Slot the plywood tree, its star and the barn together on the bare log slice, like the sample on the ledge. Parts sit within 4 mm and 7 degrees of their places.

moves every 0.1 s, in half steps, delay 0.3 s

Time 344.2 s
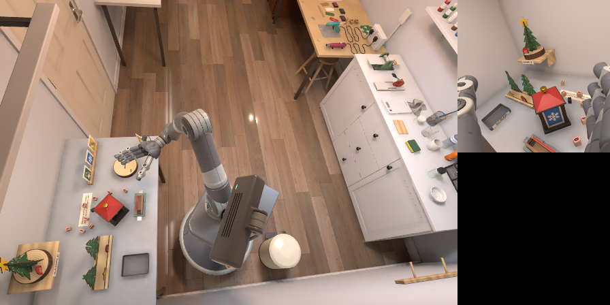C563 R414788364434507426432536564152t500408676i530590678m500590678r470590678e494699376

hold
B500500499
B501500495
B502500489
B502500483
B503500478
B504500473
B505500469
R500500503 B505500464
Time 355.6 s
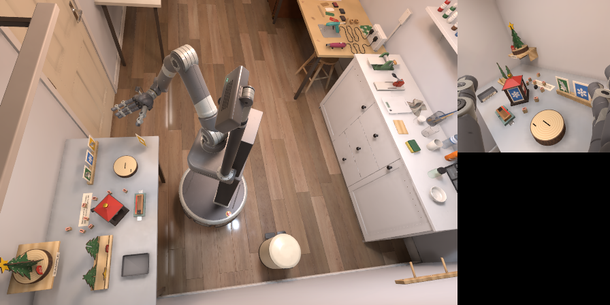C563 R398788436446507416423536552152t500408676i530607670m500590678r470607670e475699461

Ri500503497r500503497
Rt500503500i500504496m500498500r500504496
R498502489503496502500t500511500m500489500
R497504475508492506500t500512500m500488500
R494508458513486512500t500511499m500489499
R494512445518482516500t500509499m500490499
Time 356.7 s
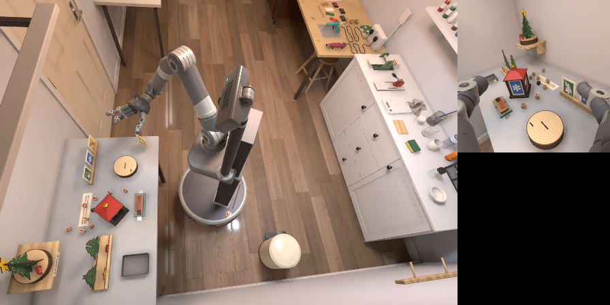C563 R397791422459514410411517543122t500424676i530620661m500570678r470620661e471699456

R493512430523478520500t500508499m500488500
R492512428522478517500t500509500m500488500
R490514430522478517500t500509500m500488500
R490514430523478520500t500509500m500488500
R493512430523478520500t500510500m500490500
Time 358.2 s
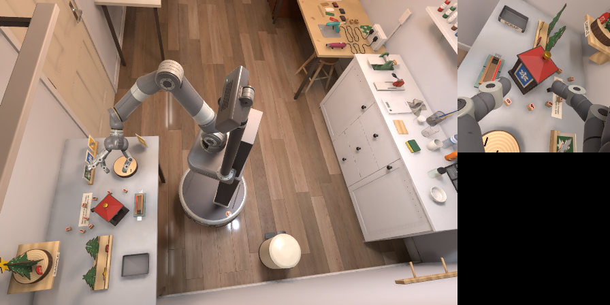C563 R391803365498558419412460474055t500456676i530620661m500534678r470620661e463694429

R494514428523478520500t500499500
R493514430523478520500e495502444
R493512430521478519500
R496512426521478519500m500501500
R494514428521478521500
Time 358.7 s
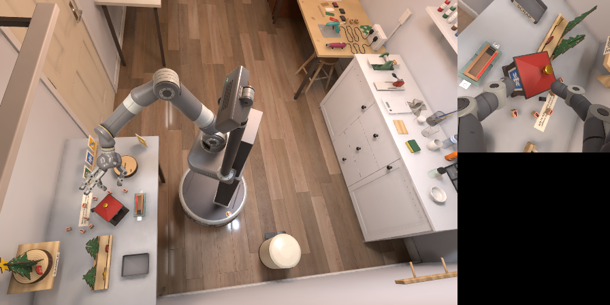C563 R389808343502575434430454445051t500461676i530624657m500536678r470624657e461694413

R494514428521480521500
R494512428523480520500
R496512426523478520500
R494514428521478521500
R494514428521478521500
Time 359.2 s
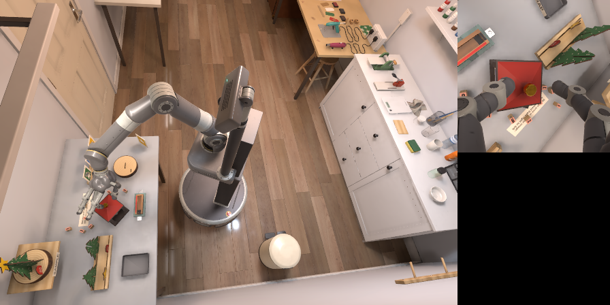C563 R388812323499587451453457423052t500461676i530624657m500537678r470624657e459697397

R496514426523478520500
R496516426523478520500
R494516428520478520500
R496516429520478520500
R496518429523478520500
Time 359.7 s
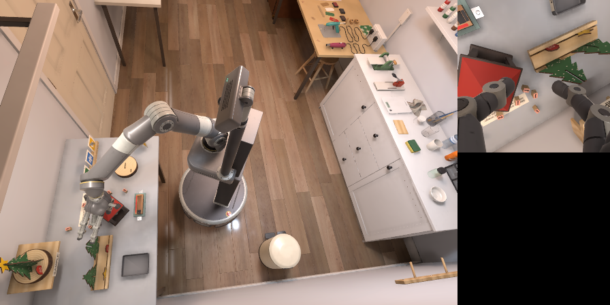C563 R386816305492594468476467409052t500461676i530624657m500537678r470624657e459703381

R497526428523478520500
R496548432520480520500e516560419
R496572442517482518500
R499586459513486512500
R499588479507492508500
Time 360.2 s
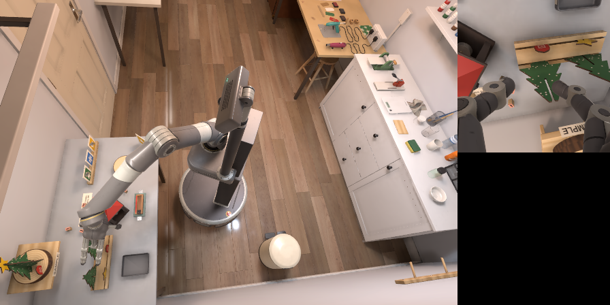C563 R384822284479597486504487401052t500461676i530624657m500537678r470624657e463718356

R499572492
R498550499
R500528503
hold
R500502503
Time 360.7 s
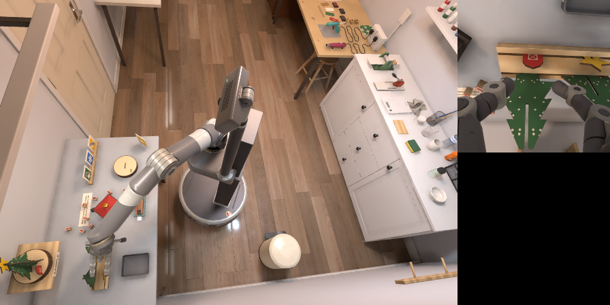C563 R384843275472596492513496401052t500461676i530624657m500537678r470624657e461732346

hold
hold
hold
R500512500
R501526498501500498500
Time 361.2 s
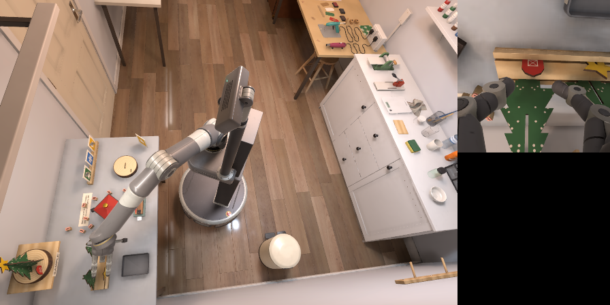C563 R384846276472596492513495401052t500461676i530624657m500537678r470624657e461732346

R503538500
R502538501
R502534501
R500526500
R500516500
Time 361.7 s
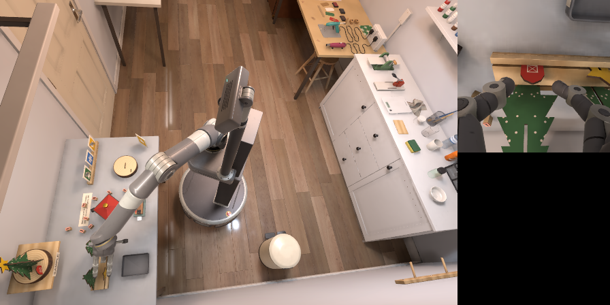C563 R384852275473596493513496401052t500461676i530624657m500537678r470624657e460737345

hold
hold
hold
hold
Rt500505500m500495500
hold
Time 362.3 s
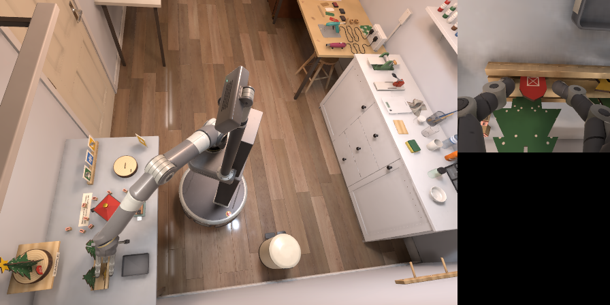C563 R384857275472596492513496401052t500461676i530624657m500537678r470624657e459739344

Rm500495500
Rt500505500m500495500
Rt500505500m500495500
Rm500495500
Rt500504500m500495500
Rt500499500m500499500
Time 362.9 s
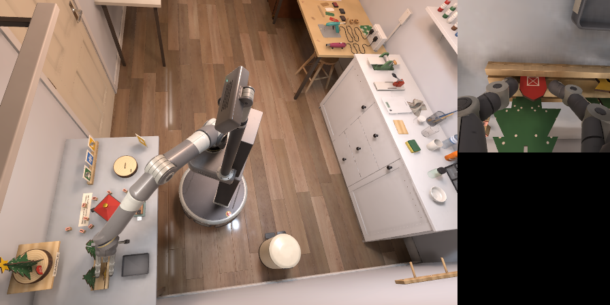C563 R384857275472596492513496401041t500467676i530624657m500530678r470624657e459739344

Rt500502499i500499501m500495498r500499501
Rt500505499i500495504m500491497r500495504
Rt500508498i500493506m500488496r500493506
Ri500492506m500490497r500492506
Rt500508498i500492506m500490497r500492506
Ri500492506r500492506
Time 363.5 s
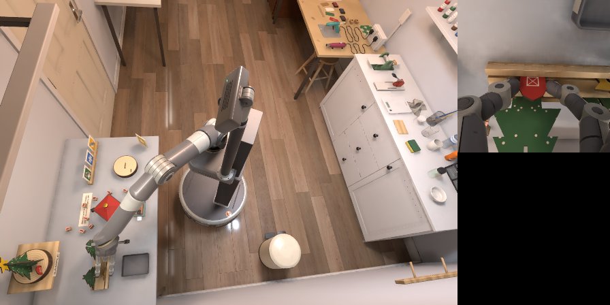C563 R384857275472596492513496401034t500469676i530621660m500526677r470621660e459739344

Ri500492505r500492505
Ri500492505m500489497r500492505
Ri500492505r500492505
R500488500i500492505r500492505
R500468500i500492504r500492504
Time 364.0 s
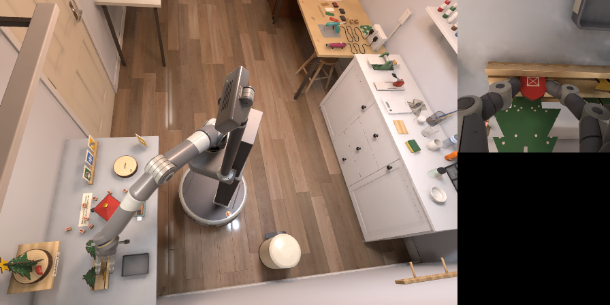C563 R384857275472596492513496401033t500470676i530609668m500526677r470609668e459739344

R502442504i500492504r500492504
R506420509i500493504r500493504
R511406518
R520404530
R532414547
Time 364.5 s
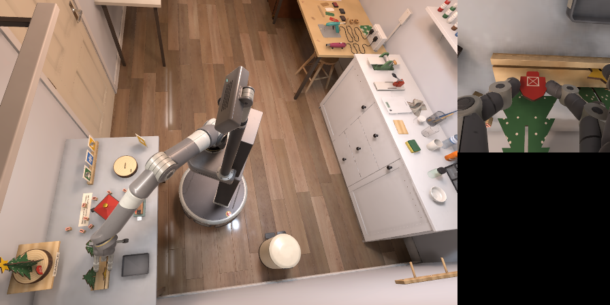C563 R385845276472596492513496401033t500470676i530598674m500526677r470598674e461731347

R544432564
R552452577e549418548
R557472586e549426548
R559486590e544434551
R559496590e540442553
